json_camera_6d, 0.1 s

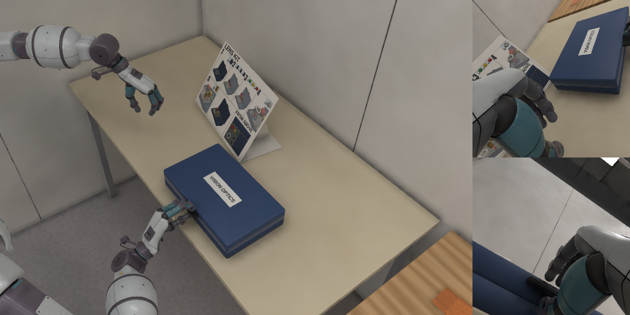R -163 177 1494, 78 -30 54, 16 -75 -64, 27, tips 21 35 153, 30 81 155, 6 82 154. L -332 -176 1645, -1 70 72, -99 -13 11, 32, tips 21 -32 153, 30 -84 154, 6 -84 154. Base. Camera 1263, 2 -70 -72
{"right": {"position": [-0.163, 0.177, 1.494], "rotation": [-0.603, -0.590, 0.537, 0.159, -0.748, -0.644], "gripper": 0.027, "thumb": [0.021, 0.035, 0.153], "index": [0.030, 0.081, 0.155], "middle": [0.006, 0.082, 0.154]}, "left": {"position": [-0.332, -0.176, 1.645], "rotation": [-0.168, 0.704, -0.690, -0.986, -0.131, 0.107], "gripper": 0.032, "thumb": [0.021, -0.032, 0.153], "index": [0.030, -0.084, 0.154], "middle": [0.006, -0.084, 0.154]}, "base": [0.000, 0.000, 0.000]}

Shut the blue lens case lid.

{"right": {"position": [-0.174, 0.182, 1.485], "rotation": [-0.603, -0.591, 0.537, 0.163, -0.749, -0.642], "gripper": 0.026, "thumb": [0.021, 0.033, 0.154], "index": [0.030, 0.081, 0.154], "middle": [0.006, 0.081, 0.155]}, "left": {"position": [-0.332, -0.176, 1.645], "rotation": [-0.168, 0.705, -0.689, -0.986, -0.131, 0.107], "gripper": 0.032, "thumb": [0.021, -0.031, 0.153], "index": [0.029, -0.085, 0.155], "middle": [0.006, -0.085, 0.154]}, "base": [0.000, 0.000, 0.000]}
